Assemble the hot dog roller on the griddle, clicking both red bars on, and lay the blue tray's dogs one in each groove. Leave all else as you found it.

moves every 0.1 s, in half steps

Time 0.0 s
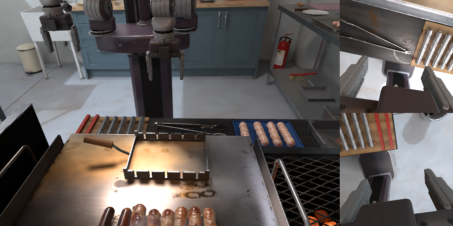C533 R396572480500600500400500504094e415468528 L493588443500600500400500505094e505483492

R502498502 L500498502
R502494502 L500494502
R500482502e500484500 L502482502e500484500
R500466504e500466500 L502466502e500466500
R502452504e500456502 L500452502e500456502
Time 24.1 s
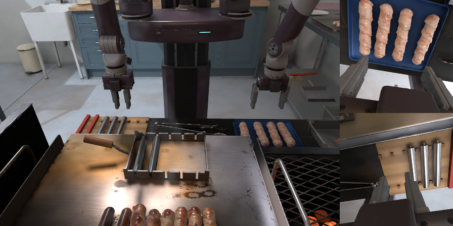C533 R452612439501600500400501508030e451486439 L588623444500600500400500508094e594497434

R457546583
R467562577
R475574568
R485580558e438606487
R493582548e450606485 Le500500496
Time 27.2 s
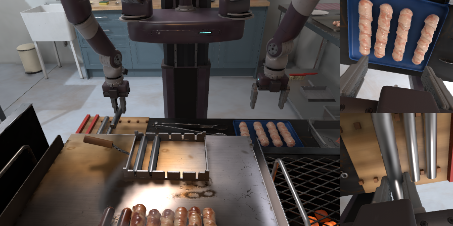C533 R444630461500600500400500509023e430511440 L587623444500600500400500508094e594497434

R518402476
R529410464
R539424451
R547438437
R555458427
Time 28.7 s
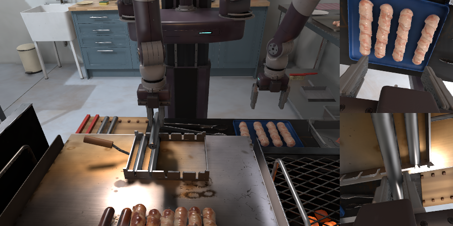C533 R486610404500600501400499509023e480488430 L588623444500600500400500508094e594497434

R553514433
R539512451
R524508468
R510504484
hold
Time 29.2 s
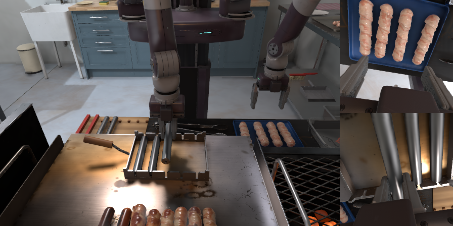C533 R494613394500600501400500509023e485495427 L588623444500600500400500508094e594497434

R500498500
hold
hold
R498510500
R496522498
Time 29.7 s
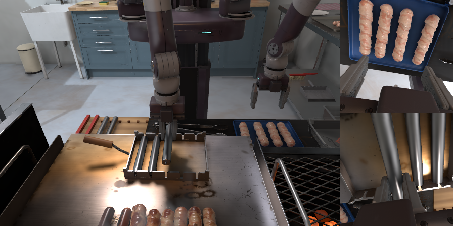C533 R494615394500600501400500509023e485496427 L588623444500600500400500508094e594497434

R496526498
R498526500
R500528502
R500532504
R498530504
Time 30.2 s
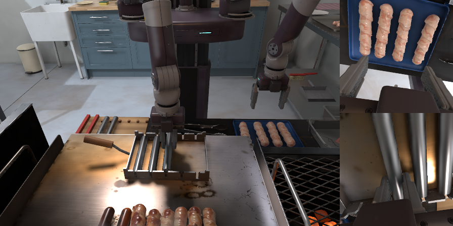C533 R494623394500600501400500509023e486503425 L588623444500600500400500508094e594497434

R498526502498500500500
R498516502
hold
hold
R498500502500500500510
R498500502500500500507
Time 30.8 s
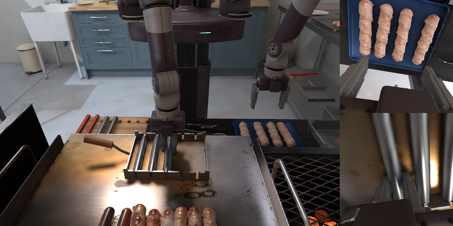C533 R494626394500600500400500509033e486507424 L588623444500600500400500508094e594497434

hold
hold
R498488502
R498468502
R492448508
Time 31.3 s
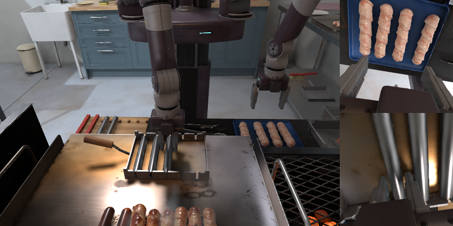C533 R494623394500600500400500509030e486504424 L588623444500600500400500508094e594497434

R480432522
R459436541
R437456559
R425478571
R421490575
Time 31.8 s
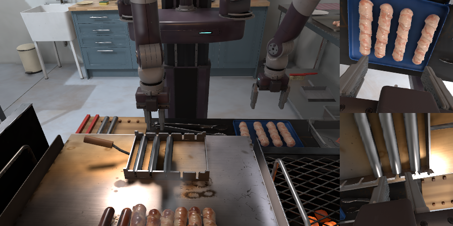C533 R482611405500600500400500509030e478488430 L588623444500600500400500508094e594497434

R421496577
R421500577
R421500577
R421500577
R423500577
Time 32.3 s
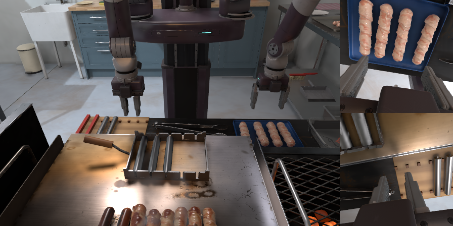C533 R461611425500600500400500509030e462484433 L588623444500600500400500508094e594497434

R423500577
R423504575
R427514577
R433530577
R441546575
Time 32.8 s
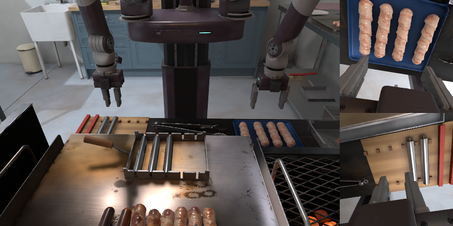C533 R442614445501600500400501509030e440487442 L588623444500600500400500508094e594497434

R453560573
R467574567
R479582558e422602499 Le500500502
R489584546
R497574534
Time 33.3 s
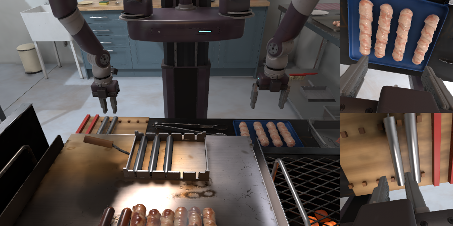C533 R434633460500600500400500509030e419510445 L588622444500600500400500508094e594497434

R502552524
R502528514
hold
hold
hold
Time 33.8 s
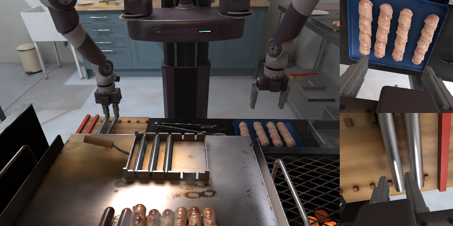C533 R434641463500600500400500509030e417519447 L588623444500600500400500508094e594497434

R498510500
R498524498
R498532498
R498534500
R500528500
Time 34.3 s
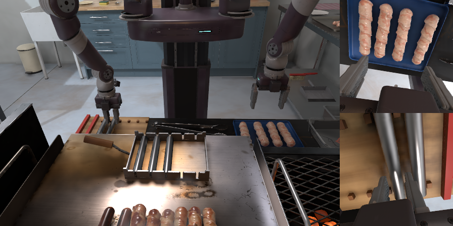C533 R433648463500600500400500509030e418525447 L588623444500600500400500508094e594497434

R500520500
hold
R500502502
hold
hold
R500498502500500500470
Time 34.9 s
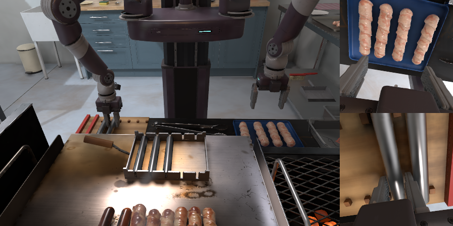C533 R433651463500600500400500509030e418528447 L588623444500600500400500508094e594497434

hold
hold
hold
R500496502
R500480502
R500458502
